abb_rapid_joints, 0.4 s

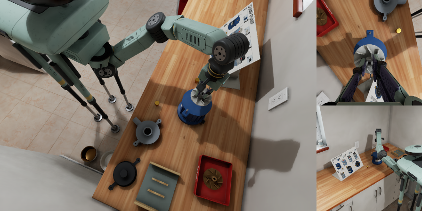R joints -41 124 78 65 62 113 75, 760 16 242, 0 0 -100, -95 31 0, 16. Torso joints 619. Base. Camera 725 -351 798, -17 37 -91, 89 46 2
MoveAbsJ [-41.1,123.8,78.1,64.7,61.8,113.0,74.9], vmax, fine, tool0;
g_MoveTo 16.4;
Set_torso [619.1];
Set_base [0.0,0.0,0.0];

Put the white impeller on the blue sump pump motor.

MoveAbsJ [-42.3,123.3,77.9,66.1,61.8,112.4,74.6], vmax, fine, tool0;
g_MoveTo 9.6;
Set_base [-0.2,0.0,0.0];
